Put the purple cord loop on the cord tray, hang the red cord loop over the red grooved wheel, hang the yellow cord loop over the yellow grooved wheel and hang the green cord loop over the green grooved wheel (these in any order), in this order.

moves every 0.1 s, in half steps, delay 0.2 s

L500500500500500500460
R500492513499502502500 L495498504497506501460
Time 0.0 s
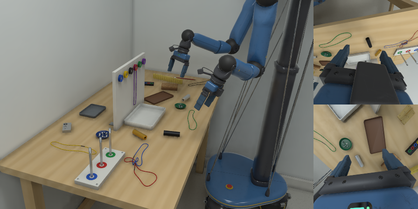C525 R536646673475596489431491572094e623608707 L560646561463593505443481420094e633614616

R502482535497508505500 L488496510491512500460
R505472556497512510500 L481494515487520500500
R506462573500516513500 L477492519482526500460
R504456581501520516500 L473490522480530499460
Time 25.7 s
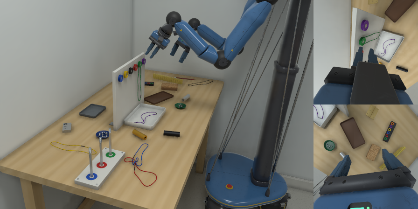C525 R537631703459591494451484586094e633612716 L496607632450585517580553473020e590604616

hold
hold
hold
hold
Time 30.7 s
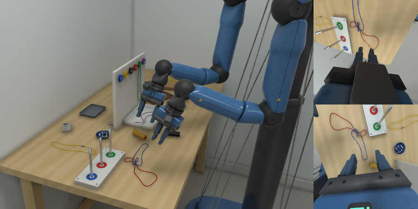C525 R495651531470591471409482538056e581614588 L509651490463593502583534457020e609614486

L500498504 B502506503
hold
hold
hold
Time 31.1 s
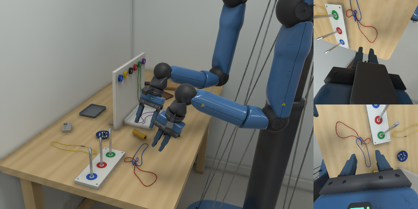C525 R495651522470591470409482536056e579614581 L509651481463593501584534459020e609614479

hold
hold
R496516491499500497500 L503514499499500497500
R493532487497498496500 L505528503499500493500
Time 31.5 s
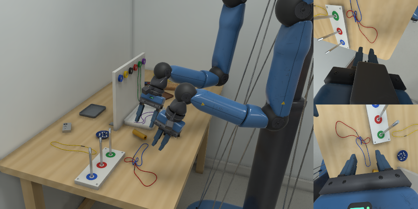C525 R495650523470591470408482536056e579614581 L509651482463593500584534459020e609614479

R489546486495498493500 L508538506500500487500
R488556480494498490500 L509546509502498483500
R485560477492496489500 L512550508500498482500
R487558478492496489500 L511548505500500482500
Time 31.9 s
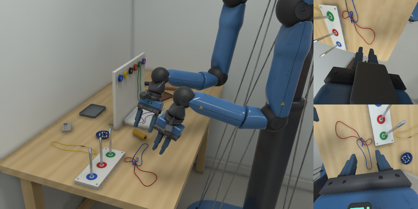C525 R494657520474591468408486535056e577613580 L510656482468595500586529458020e608614479

R489546481495498493500 L509540505501500485500
R494534486496498495500 L507530504500500491500
R497520492 L505516503500500496500
R499510497 L504506502
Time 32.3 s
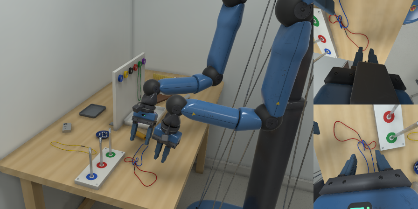C525 R490670515481591463406495534056e571612576 L512667484481598501590518459020e603614479

R498502499500500500500 L502502501
hold
hold
hold
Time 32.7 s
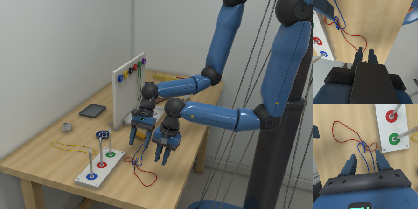C525 R490673514483591462406496533056e570612576 L513669484483598501590516459020e603614479

R495506518512500495463 L491528491500498491500
R492514534523500490500 L484554483500494482500
R490522533527500487500 L484560483499494479500
R491528527530498486500 L488554485500496482500
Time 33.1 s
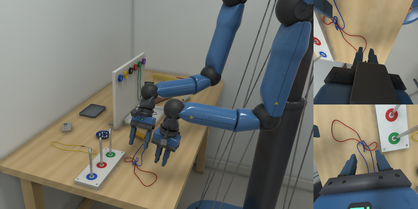C525 R490673516484592465406496533056e568612575 L512672483485599501591514460020e601614479

R492532520532498485500 L492544489499496488500
R496534516532498485500 L496536494499498493500
R499536511525498490500 L499526497
R502536505516500495500 L501516498
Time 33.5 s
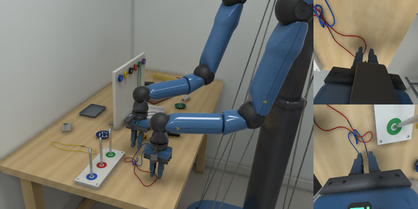C525 R487679522494599486405499532019e559608569 L509684480499600500593501464020e589612479

R501530503508500497500 L500508500
R499520502
R500510500
hold
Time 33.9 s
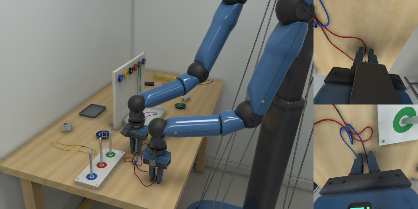C525 R487687524500600500405500531019e552605564 L509688479500600500593500464020e587612479

R499500497500500500481 L502502501500498500480
hold
R500500500
hold
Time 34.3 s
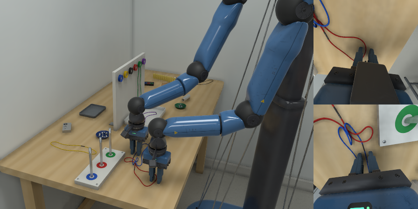C525 R487688524500600500405500531019e552604563 L509688479500600500593500464020e587612479

hold
hold
hold
hold
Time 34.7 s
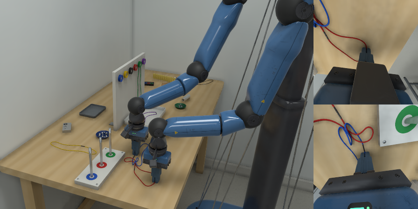C525 R487688524500600500405500531002e552604563 L509688479500600500593500464002e587612479

hold
L500500500
L508496493
L519490485499500502500
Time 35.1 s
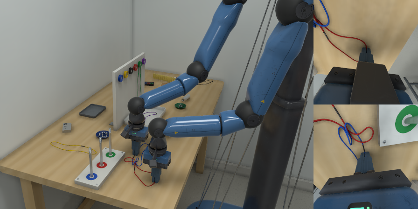C525 R487688524500600500405500531002e552604563 L509688479500600500593500464002e587612479

L530488477499502506500
L535488471499500506500
L539488468499500506500
L538490470498500508500
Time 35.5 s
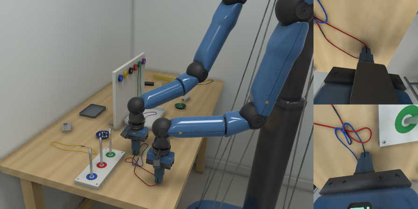C525 R487688524500600500405500531002e552604564 L513686476498600500593502464002e593613479

L540494471496500507500
L539494468496500507500
L539494468498500508500
L538494470498500508500
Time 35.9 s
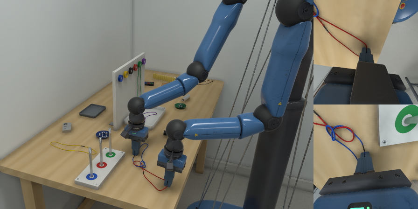C525 R487688524500600500405500531002e552604563 L522684470492600498593507464002e605614479

L532496473
L524498479498500504500
L513498489
hold
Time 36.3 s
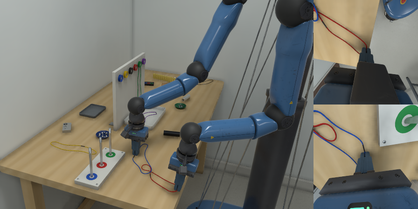C525 R487688524500600500405500531002e552604563 L530683463487599497593511464002e615614481

hold
hold
hold
hold
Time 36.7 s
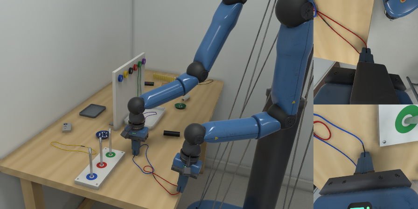C525 R487688524500600500405500531002e552604563 L531683461486599497592512464002e617613481

hold
hold
hold
hold
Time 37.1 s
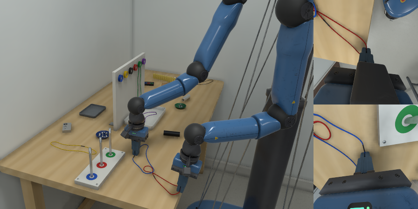C525 R487688524500600500405500531002e552604563 L531683462486599497592512464002e617613481

hold
hold
hold
hold
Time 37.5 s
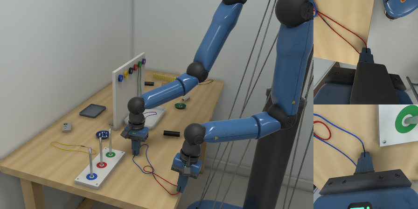C525 R487688524500600500405500531002e552604563 L531683462486599497592512464002e617613481

hold
hold
L506500488
L511500474
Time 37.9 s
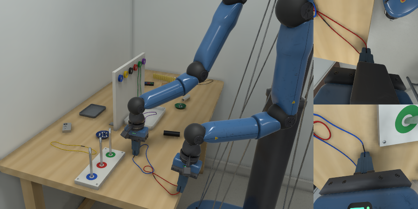C525 R487688524500600500405500531002e552604563 L531683462486599497592512464002e617613481

L515498463
L516498456498500499500
L517498453
L517496453
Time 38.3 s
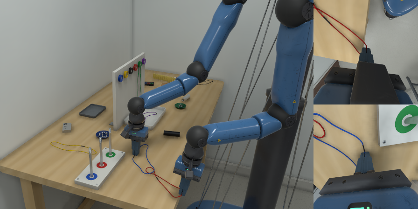C525 R487688524500600500405500531002e552604563 L533683457486599497592512464002e617613482

L519492454499500497500
L520488452497500496500
L518476451
L516460456
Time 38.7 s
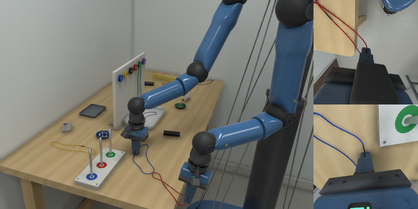C525 R487688524500600500405500531002e552604563 L538682446487599497592511464002e616613484

L512440468496498498500
L507424481
L504418493497500496500
L500420500
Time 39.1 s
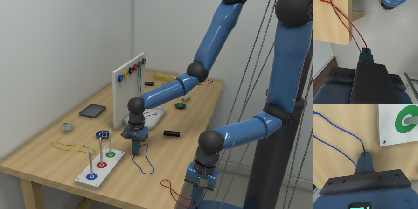C525 R487688524500600500405500531002e552604563 L541673437488599495593510464002e614613485

L498432504
L498446504
L499464502
L497478501
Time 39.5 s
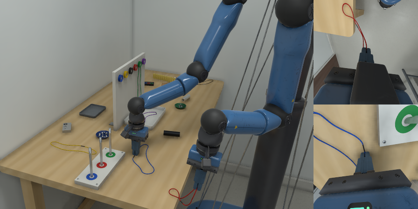C525 R487688524500600500405500531002e552604563 L541656436489599493593508464002e613614484

hold
L500498500
hold
hold
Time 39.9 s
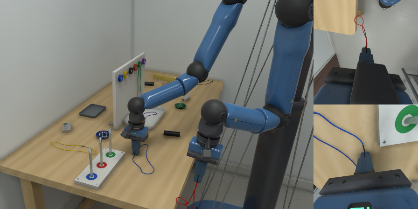C525 R487688524500600500405500531002e552604563 L541650436489599494593508464002e612614483

hold
hold
hold
hold
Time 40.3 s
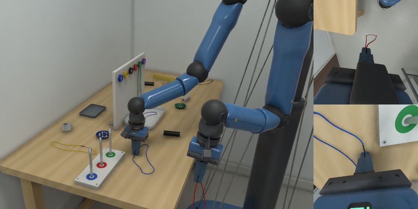C525 R487688524500600500405500531002e552604564 L541650436489599494593508464002e612614483

hold
hold
hold
hold
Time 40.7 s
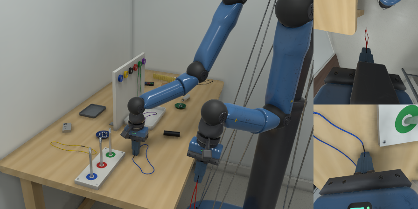C525 R487688524500600500405500531002e552604563 L541650436489599494593508464002e612614483

hold
hold
hold
hold
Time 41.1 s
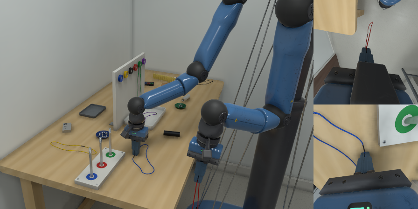C525 R487688524500600500405500531002e552604563 L541651436489599494593508464002e612614483

hold
hold
hold
hold
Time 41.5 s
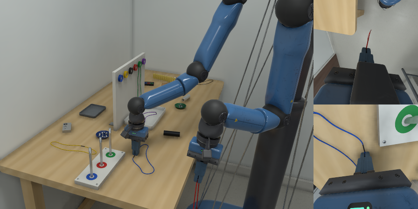C525 R487688524500600500405500531002e552604563 L541650436489599494593508464002e612614483

hold
hold
hold
hold
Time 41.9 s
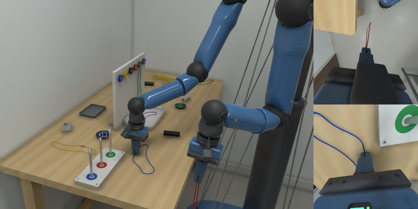C525 R487688524500600500405500531002e552604563 L541650436489599494593508464002e612614483

hold
hold
hold
hold
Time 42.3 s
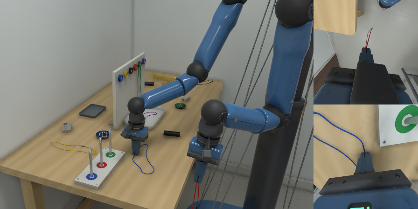C525 R487688524500600500405500531002e552604563 L541650436489599494593508464002e612614483

hold
hold
hold
hold
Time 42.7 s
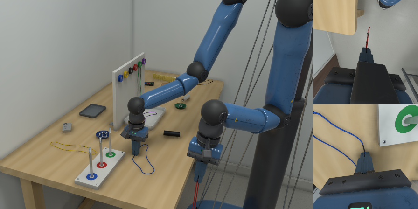C525 R487688524500600500405500531002e552604563 L541650436489599494593508464002e612614483

hold
hold
R500500500500500500518 L492488507499494502500
L483474516497488505500
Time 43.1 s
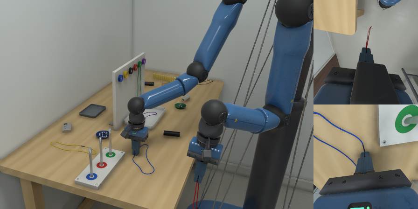C525 R487688524500600500405500531002e552604563 L541650436489599494593508464002e612614483

L477464522496482512500
R500500500 L473460527498478517500
L467456530499476520500
L465454534502476523500
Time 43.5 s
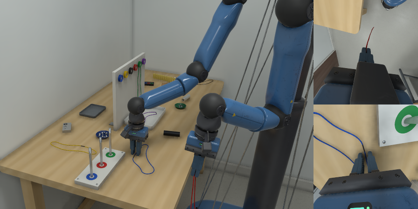C525 R487688524500600500405500531020e552604563 L538646439486599491595511472002e612614482

L464452535503476524500
R500496500 L461452536506474523500
R502476501497500505500 L455452540513474518500
R505454503492502512500 L450450544516472513500
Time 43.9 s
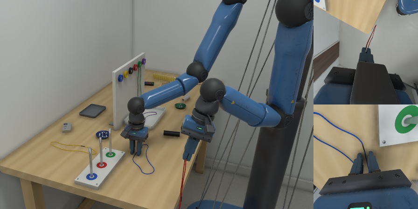C525 R487688524500600500405500531020e552604563 L530635447471595487596527490002e614614482

R512438508488502519500 L449450546518470509500
R516428513485500524540 L449452548519472507500
R523428516484500528500 L450456549520474508500
R527430518484500528500 L451462547520474513500
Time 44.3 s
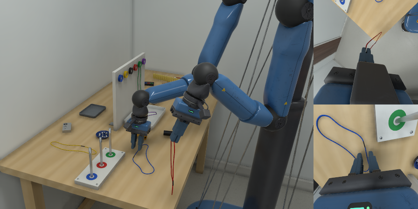C525 R488679524492600495405494532020e560609569 L520625456464593490592538514002e606614479

R534428522485500526500 L452468545520476517500
R543428526486502522500 L453474543521478520500
R549432532 L454478542520480522500
R555436537499500502500 L453480543519480523500
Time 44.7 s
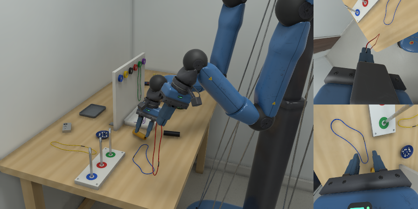C525 R494663528472594483408479533047e579614580 L509616467457590496583542538002e596613478

R559442542502500496500 L457484541517482520500
R561450543 L461488536515484514500
R554462539 L468492528511486510500
R544474532501502498500 L475496523508490506500
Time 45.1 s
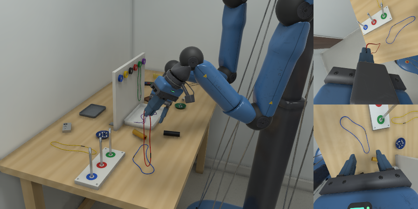C525 R506649536468593481409476535060e591614588 L498612476443582501568547556002e594613478

R525488517 L485496517506494505500
R509496505 L492498507504496502500
L497500501
L497500501500500500500
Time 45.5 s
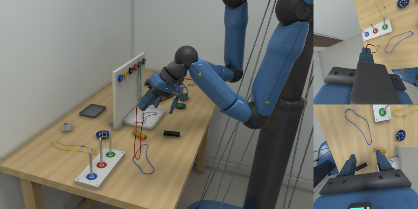C525 R515643543468593481410476535060e599613593 L493610481438579501561546565002e592613479

hold
hold
hold
hold
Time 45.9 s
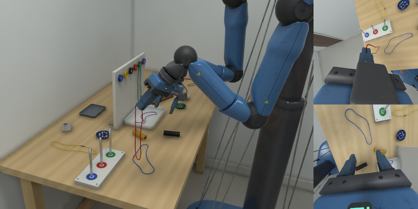C525 R515643543468593481410476535060e599613593 L492611482438579501560546565002e592613479

hold
B500500498
B500500491
B501501482
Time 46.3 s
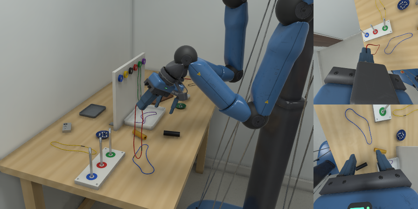C525 R516643543468593481410476535060e599613593 L492611482438579501560546565002e592613479

B502502473
B502503464
B502504455
B503504448
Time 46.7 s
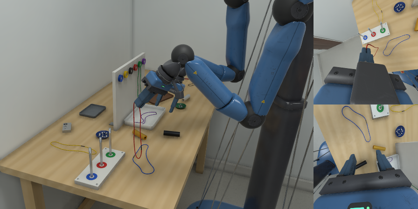C525 R516643547467593483411476540060e602613593 L489611488439579504563546562002e589613480

B504505441
B504505435
L500500500 B504505429
B504505425
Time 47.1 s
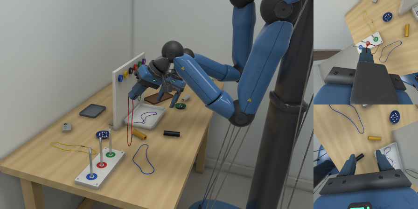C525 R518643561465593488419476553060e610613593 L482611506440579514572546551002e579613483

B504506423
B504506422
B505506420
B505506421
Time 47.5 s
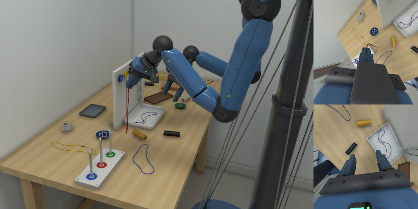C525 R525643580464593496433476570060e622613590 L477611534445579527582546534002e567613490

B504506423
B504506425
B504505429
B504505435
